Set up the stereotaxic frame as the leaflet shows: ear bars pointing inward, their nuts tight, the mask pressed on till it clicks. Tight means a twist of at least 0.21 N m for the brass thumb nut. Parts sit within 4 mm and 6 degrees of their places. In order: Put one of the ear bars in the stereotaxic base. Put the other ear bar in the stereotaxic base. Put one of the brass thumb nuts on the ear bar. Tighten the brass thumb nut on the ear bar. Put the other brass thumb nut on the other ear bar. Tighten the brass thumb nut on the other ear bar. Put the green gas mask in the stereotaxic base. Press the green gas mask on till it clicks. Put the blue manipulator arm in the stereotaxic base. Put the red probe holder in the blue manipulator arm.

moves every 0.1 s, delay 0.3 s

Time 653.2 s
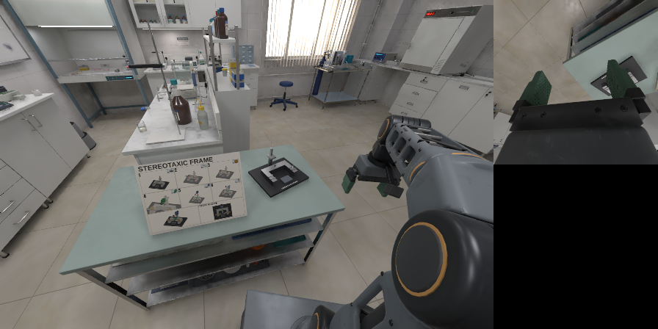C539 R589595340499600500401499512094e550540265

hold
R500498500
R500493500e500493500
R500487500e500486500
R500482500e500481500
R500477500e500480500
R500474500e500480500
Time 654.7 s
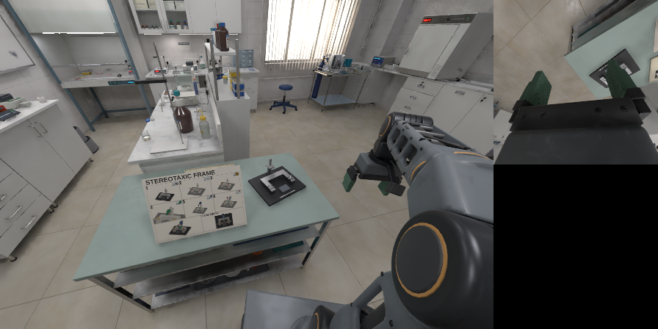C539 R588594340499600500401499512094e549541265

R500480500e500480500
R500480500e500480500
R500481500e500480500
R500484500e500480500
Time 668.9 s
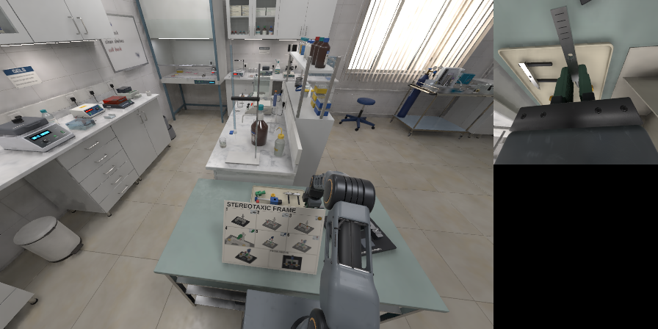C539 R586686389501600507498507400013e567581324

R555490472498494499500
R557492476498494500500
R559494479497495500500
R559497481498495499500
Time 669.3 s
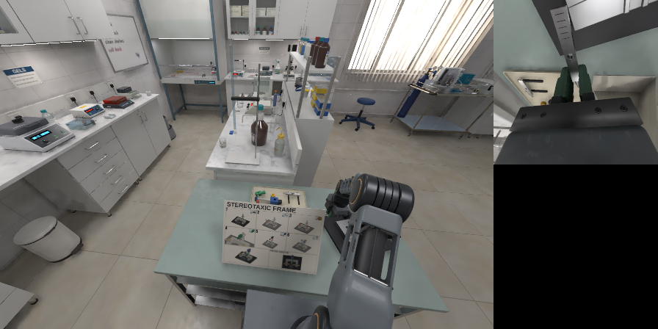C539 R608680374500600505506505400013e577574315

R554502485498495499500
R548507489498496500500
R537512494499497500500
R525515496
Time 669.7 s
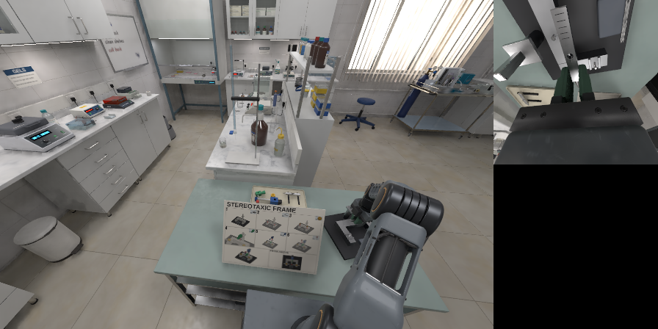C539 R634678365500600502515502401013e590579310

R512515498500499499500
R504513500
R501507501
hold
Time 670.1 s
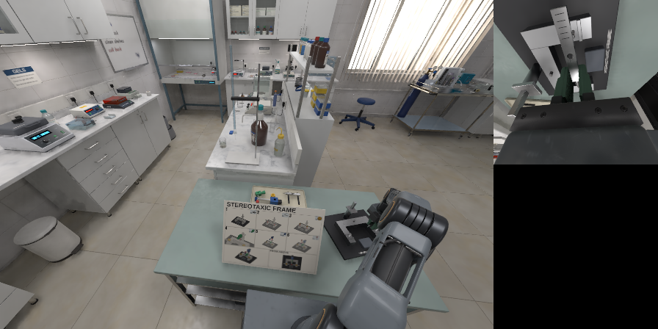C539 R650683361499600500519500402013e598590309

hold
R499500500
hold
hold
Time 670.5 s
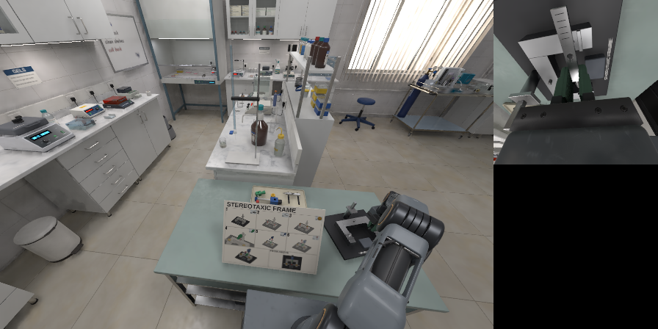C539 R652686361500600500520500402013e599593310

R501501499
R502504498500501500500
R501507499
R500509500501500500500
R500510500504500500500
R500510498507500501500
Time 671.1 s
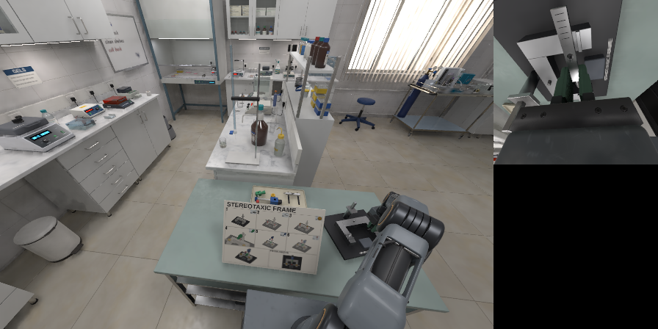C539 R652687361500600500519500402013e600594310

R500510499505500501500
R500509500
R500507500496500499500
R500504501493500499500
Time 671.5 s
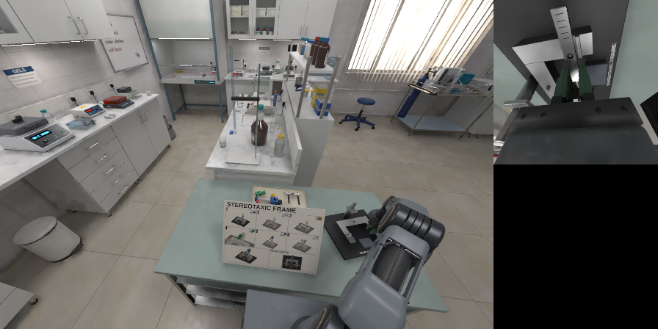C539 R652692360499600505519506402013e601595309

R500502501495500499500
hold
hold
R500500500500500500511
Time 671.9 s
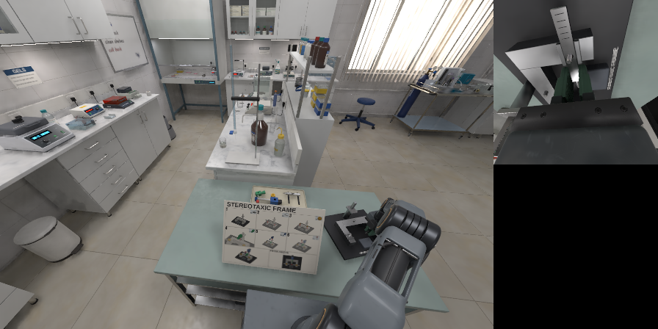C539 R652695361499600501519501402013e601599310

hold
hold
hold
hold
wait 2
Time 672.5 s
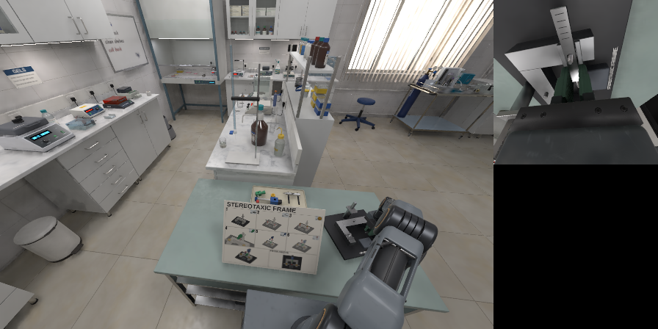C539 R652695361500600500519500402015e601599311

hold
R499491500
R496480501
R484472506502502500500
R471471512505503500500
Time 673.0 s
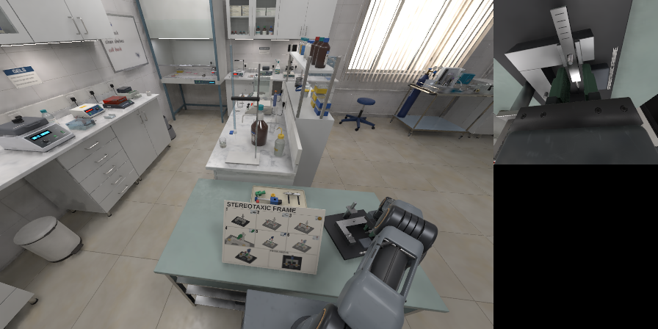C539 R652694361500600500519500402024e601599310

R459476518507503499500
R451484523508504499500
R448492528509505500500
R448497531510505500500
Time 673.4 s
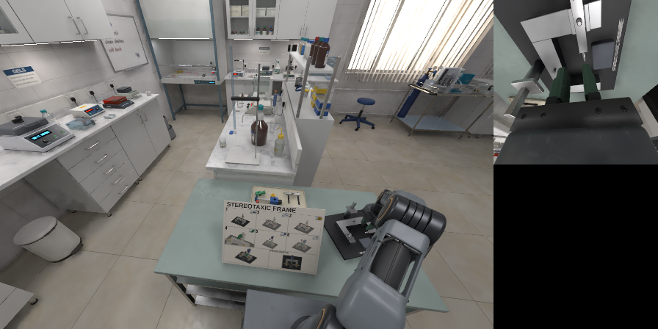C539 R643683364501600505516505401024e596587310

R450501534510505500500
R452504536510505500500
R454506538510504501500
R456507541510504501500
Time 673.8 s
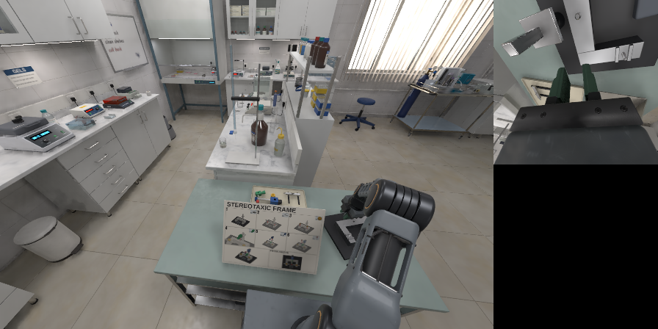C539 R620679377503598519509519402024e584576312

R459509544510505500500
R462511546510505501500
R465512547510504501500
R467512549510504501500
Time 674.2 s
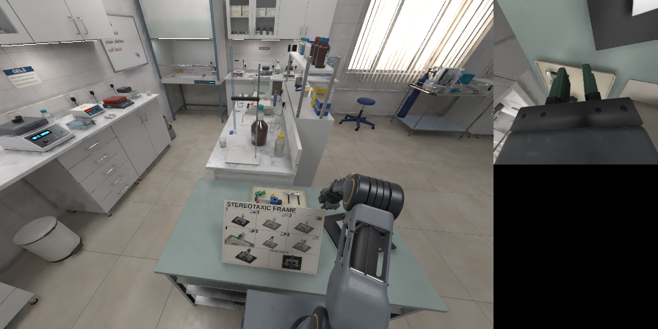C539 R600682394504594533502533406024e574577319

R469513551510504501500
R472515550509504501500
R478514545508503501500
R483513537507502501500
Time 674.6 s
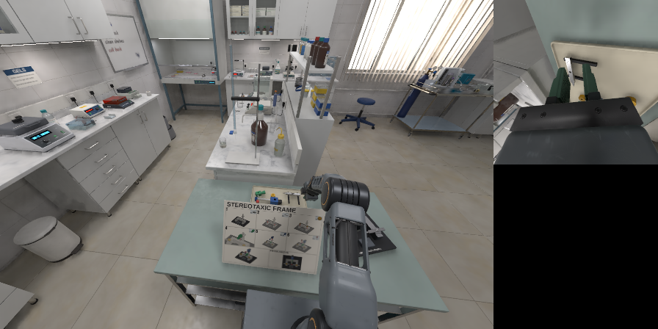C539 R584688415506589546495546412024e566587327

R489511526505502500500
R494509517504501500500
R499505509
hold
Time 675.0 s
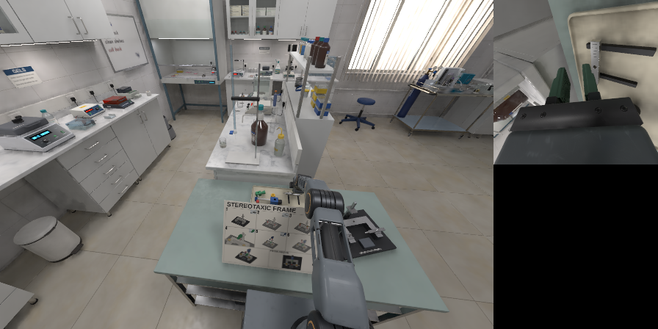C539 R574694433507583555490555417024e560605334

hold
R500500500
R500501500
R500507501501501500500
R500513501
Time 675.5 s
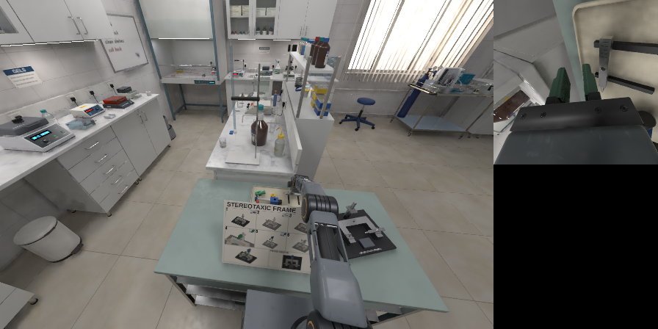C539 R573696436507582557490557419024e559612335

R500514498500500500500
R500510494498500500500
R499507488494500501500
R498504485491500501500
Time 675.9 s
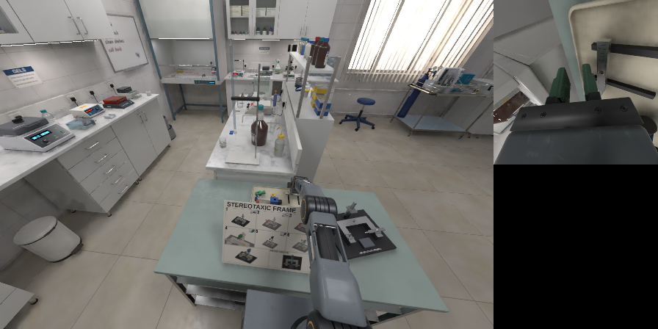C539 R573699437508582557489558419024e558615335

R498504484490500501500
R497504483490500502500
R497504483490500502500
R498502484490500501500
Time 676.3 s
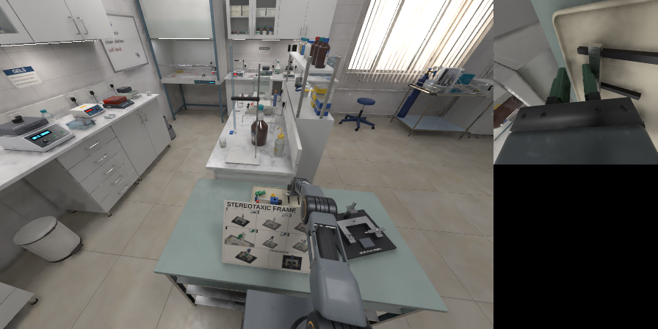C539 R573701432507586551489552415024e558614335

R499494489491500501500
R498488493492500501505
R493489490488500502500
R487492485485500502508
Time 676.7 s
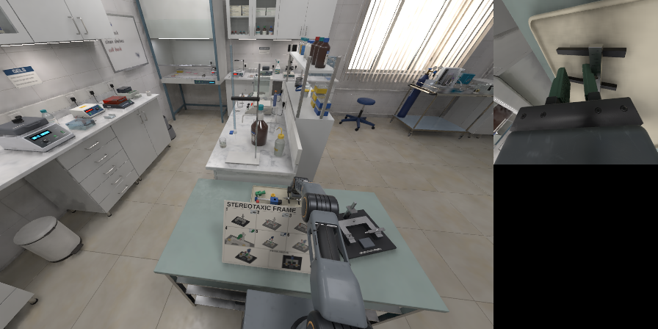C539 R572703425505592538488538408024e558611335

R486495484485500502500
R488497487488500502500
R493499493493500501500
R498500498
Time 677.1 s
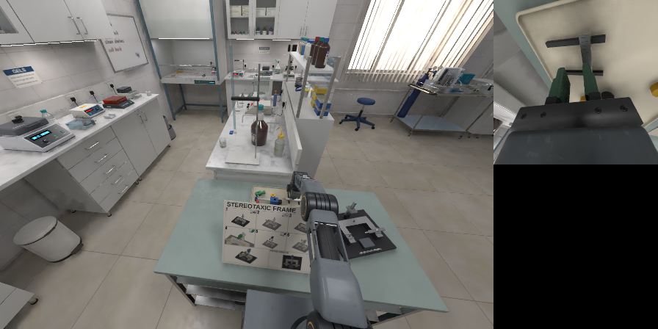C539 R569698420503598521487521403029e557610335

hold
hold
R494506502501500500500
R489512504502500500500
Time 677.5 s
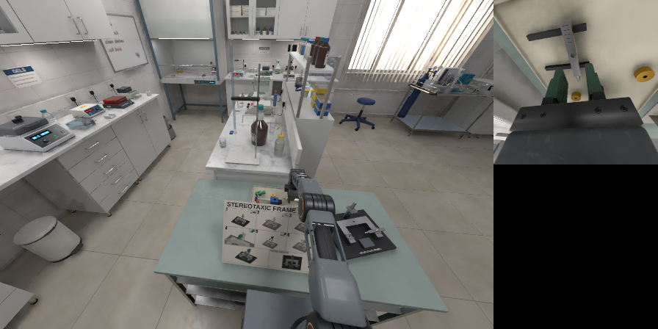C539 R565697417501600510487510401032e556611335

R491515504
R497514502
R499509500
hold
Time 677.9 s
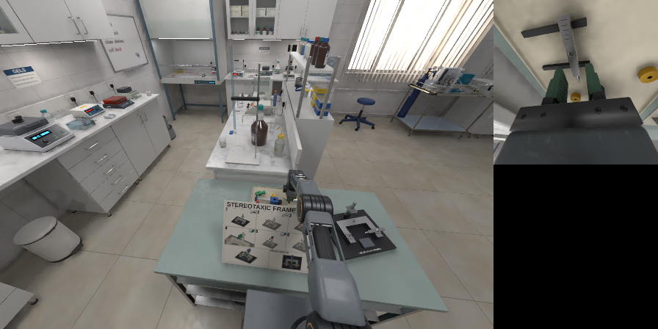C539 R563700417501599511487511401032e555614336

hold
R500500501501500500468
hold
hold
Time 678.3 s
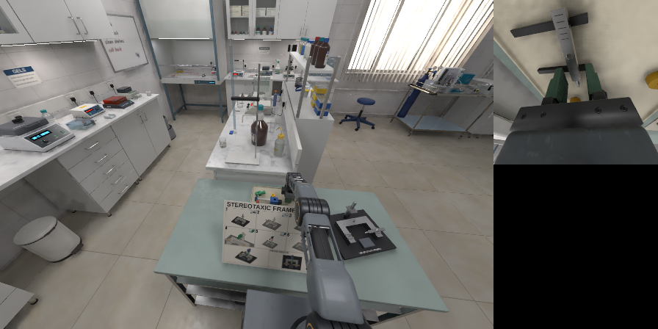C539 R562704418501599511487511401032e554618336

hold
hold
hold
hold
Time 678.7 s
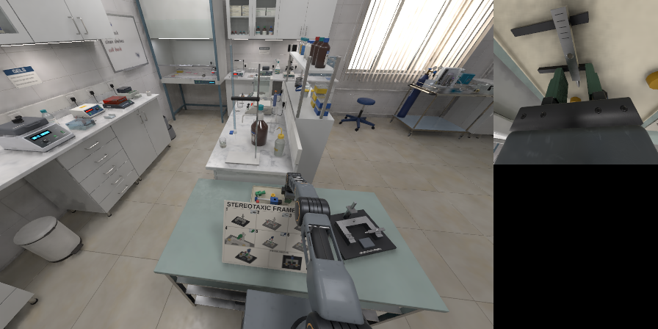C539 R562704418501599512487512402031e554617336

hold
hold
hold
R503494498500503500500
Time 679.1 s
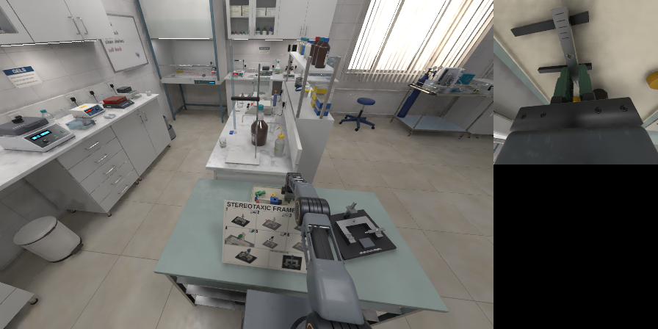C539 R562704418501599512487512402013e554617336

R506488494499507501500
R515485487499516502500
R524486480499527503500
R531485473499536504500
R536485468499541504500
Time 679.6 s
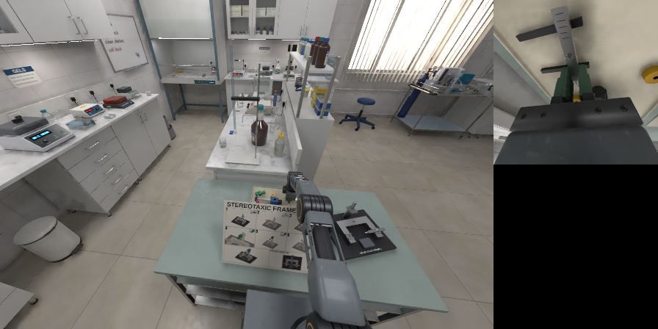C539 R564700416501599511479511403013e555613336

R538486466499543504500
R539486466498544505500
R540486465498545504500
R540487465498545503500
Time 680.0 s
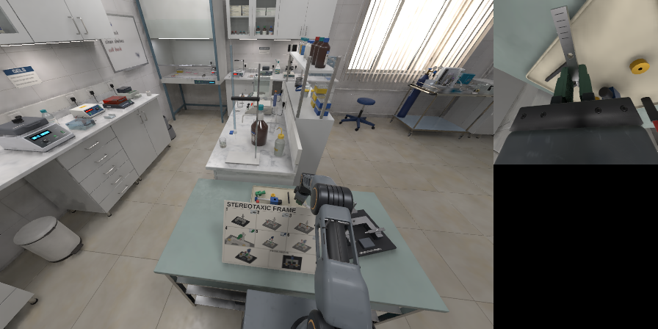C539 R578694404501600510429508430013e562597332

R539488466498545503500
R539489466498545503500
R540490466498545503500
R540491465498545502500
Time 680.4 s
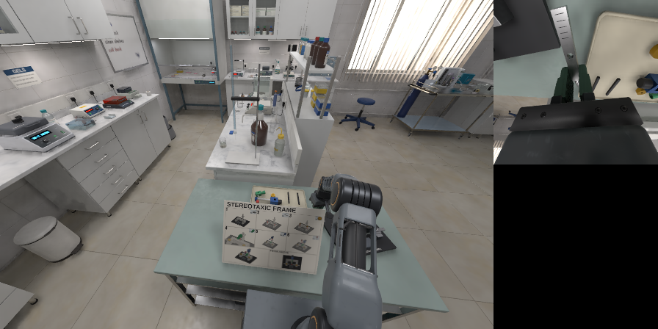C539 R596688389501600506400501492013e571585325

R539492466498545502500
R538493467499544501500
R536496469498541501500
R531499472498536501500
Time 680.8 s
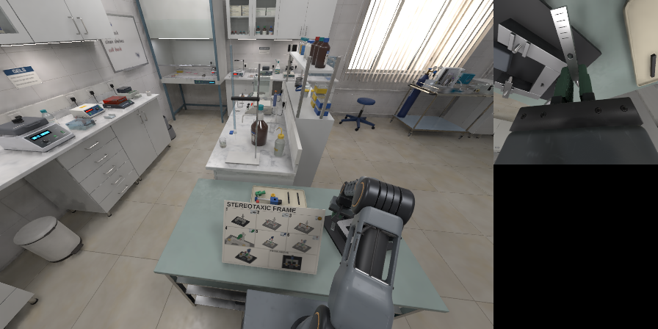C539 R614684373500600503419498558013e580579317

R524503479499529500500
R518506484499521500500
R511509491499512500500
R504511497500505500500
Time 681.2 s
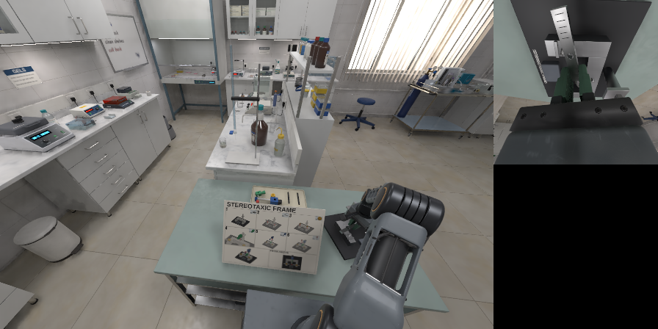C539 R629683361500600501466499594013e588577310

R500507499
hold
R500500500
hold
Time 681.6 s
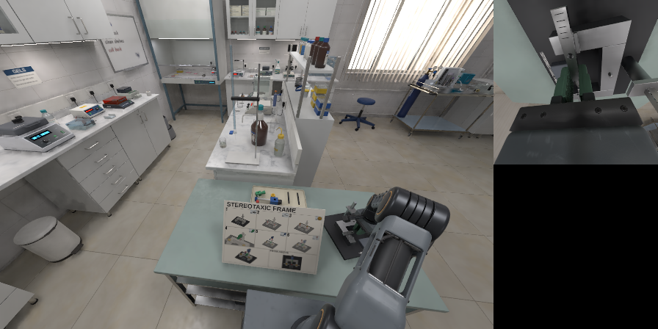C539 R633687357500600500481500598013e591580309

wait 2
R501501499
R501502499
R501503499
R500505499
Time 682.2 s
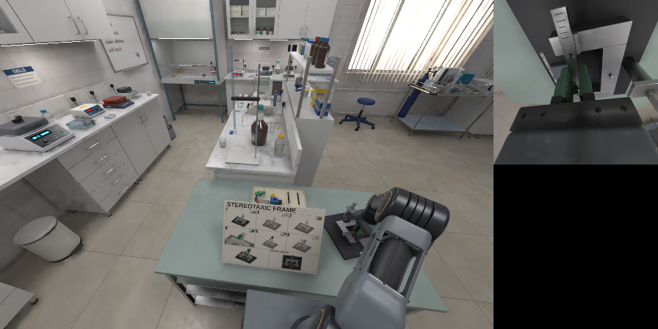C539 R633687357500600500481500598013e591580309

R500508499504500501500
R500509499507500501500
R501509499
R500509499
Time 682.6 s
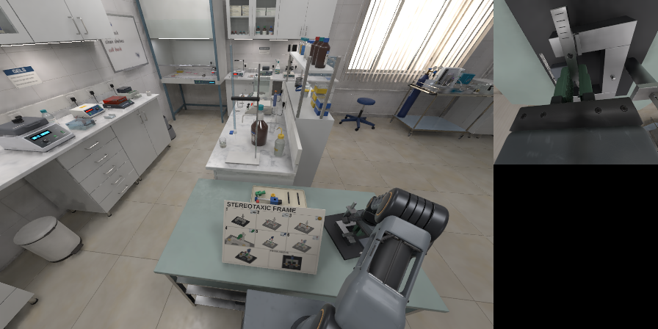C539 R633689357500600501481499598013e592581309

R500508500496500500500
R500505501493500499500
hold
hold
